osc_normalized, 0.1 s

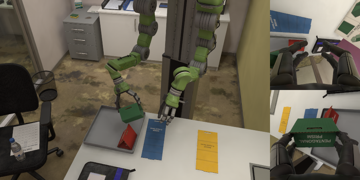R 482 -60 199, 19 56 -81, 57 -73 -38, 113, tips 19 -65 147, 18 64 148, -18 64 147, -18 -65 147. L 524 195 266, 49 -10 -86, 73 58 35, 40, tips 19 28 147, 18 -28 146, -18 -28 146, -18 28 147. Base. Camera 1363 602 1250, -63 -44 -64, -55 83 -2

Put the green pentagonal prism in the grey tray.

[-0.065, -0.023, -0.059, -0.064, -0.043, -0.071, -0.56, 0.000, 0.000, 0.000, 0.000, 0.000, 0.000, 0.000, 0.000, 0.000, 0.000, 0.000, 0.000, -0.030, 0.087, -0.067, -0.022, 0.043, 0.104, 0.37, 0.000, 0.000, 0.000, 0.000, 0.000, 0.000, 0.000, 0.000, 0.000, 0.000, 0.000, 0.000, 0.000, 0.000, 0.000]
